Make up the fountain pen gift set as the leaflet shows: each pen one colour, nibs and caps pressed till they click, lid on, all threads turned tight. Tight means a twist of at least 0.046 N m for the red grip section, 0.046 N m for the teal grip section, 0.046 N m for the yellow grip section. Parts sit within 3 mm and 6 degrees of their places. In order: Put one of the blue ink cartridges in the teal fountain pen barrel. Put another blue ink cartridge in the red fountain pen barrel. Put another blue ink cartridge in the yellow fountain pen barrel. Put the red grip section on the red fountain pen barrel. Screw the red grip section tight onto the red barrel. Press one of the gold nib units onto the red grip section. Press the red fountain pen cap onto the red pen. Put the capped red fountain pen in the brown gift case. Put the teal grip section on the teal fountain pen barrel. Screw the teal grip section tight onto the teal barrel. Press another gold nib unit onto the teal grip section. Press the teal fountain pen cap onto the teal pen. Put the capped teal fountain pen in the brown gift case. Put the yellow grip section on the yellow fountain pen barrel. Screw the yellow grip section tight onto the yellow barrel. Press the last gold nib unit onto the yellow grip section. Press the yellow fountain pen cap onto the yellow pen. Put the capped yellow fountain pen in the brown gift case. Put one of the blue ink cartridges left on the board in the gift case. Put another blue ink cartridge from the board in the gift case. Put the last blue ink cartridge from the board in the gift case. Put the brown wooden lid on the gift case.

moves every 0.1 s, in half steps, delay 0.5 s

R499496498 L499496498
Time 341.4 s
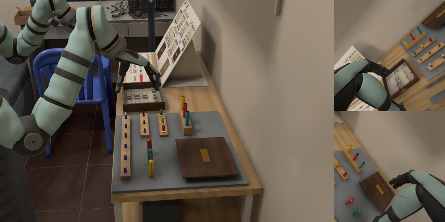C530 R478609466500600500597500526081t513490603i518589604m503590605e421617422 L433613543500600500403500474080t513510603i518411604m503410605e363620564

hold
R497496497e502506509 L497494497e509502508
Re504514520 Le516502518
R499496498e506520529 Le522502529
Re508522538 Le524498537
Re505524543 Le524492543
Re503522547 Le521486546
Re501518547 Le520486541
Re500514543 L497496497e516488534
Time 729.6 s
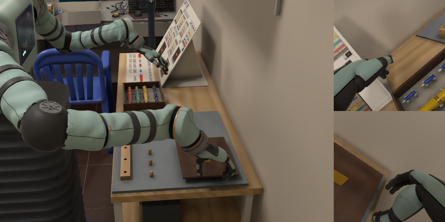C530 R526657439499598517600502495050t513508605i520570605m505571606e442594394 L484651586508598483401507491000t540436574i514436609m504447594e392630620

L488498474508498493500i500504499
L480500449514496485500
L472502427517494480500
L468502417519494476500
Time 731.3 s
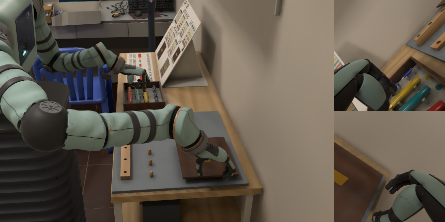C530 R526657439499598517600502495050t513508605i520570605m505571606e442595394 L475657563531595504406532489000t517462568i514459605m505463562e383644603

L499504498
L500500500
L501500502
L503500503
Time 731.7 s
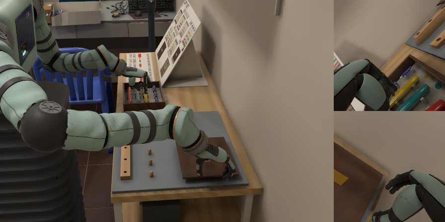C530 R526657439499598517600502495050t513508605i520570605m505571606e442595394 L476660563532595503406532489000t517462568i514459605m505463562e382644603

L504498502
L503500500
L501500502
L501500502
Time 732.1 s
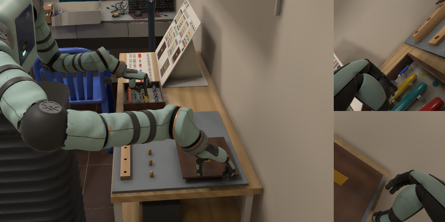C530 R526657438499598517600502495050t513508605i520570605m505571606e442595394 L477661563532595503406532489000t517462568i514459605m505463562e382644603

L501500502
L501500502
hold
hold
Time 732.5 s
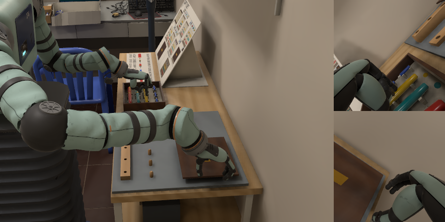C530 R526657439499598517600502495050t513508605i520570605m505571606e442595394 L478662563532595503406532489000t517462568i514460605m505463562e383644603

Li500501500
hold
hold
hold
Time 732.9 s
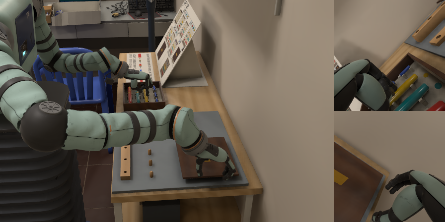C530 R526657438499598517600502495050t513508605i520570605m505571606e442595394 L478662563532595503406532489000t517462568i514460605m505463562e383644603

hold
hold
L498500501
hold
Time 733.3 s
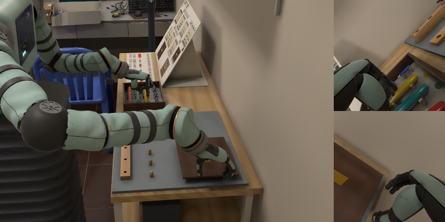C530 R526657439499598517600502495050t513508605i520570605m505571606e442595394 L478662563532595503406532489000t517462568i514460605m505463562e383644603

L500500500
L500500500
L500500500
hold
L498498501
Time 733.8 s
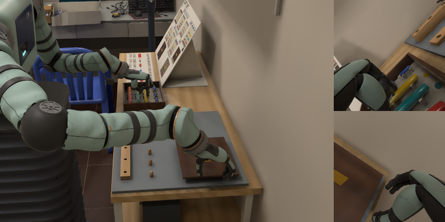C530 R526657439499598517600502495050t513508605i520570605m505571606e442595394 L478662564532595503406532489000t517462568i514460605m505463562e383644603

L501494502
L503490503
L501482502e511498504
L498472501e513498502
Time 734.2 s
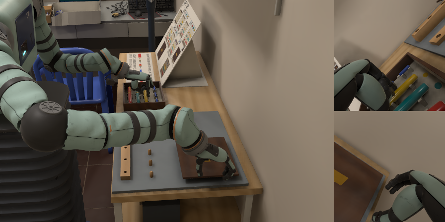C530 R526657439499598517600502495050t513508605i520570605m505571606e442595394 L479663563532595503406532489000t517462568i514460605m505463562e384644603

L498460501e513498500
L497450500e517500496
L497446500e520500493
L498448501e522500492
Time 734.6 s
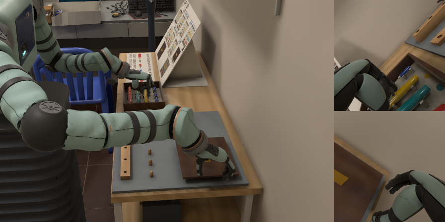C530 R526657439499598517600502495050t513508605i520570605m505571606e442595394 L479661564532595503406532489000t517462568i514460605m505463562e385644603

L498466501e516500494
Le509500498
hold
hold
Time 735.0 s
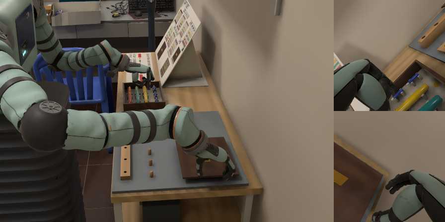C530 R526657439499598517600502495050t513508605i520570605m505571606e442595394 L479652563532595503406532489000t517462568i514460605m505463562e388644603

Lt500500502i499497501
Lt499502514i498485503
Lt498517532i498468503
Lt496536534i499458499
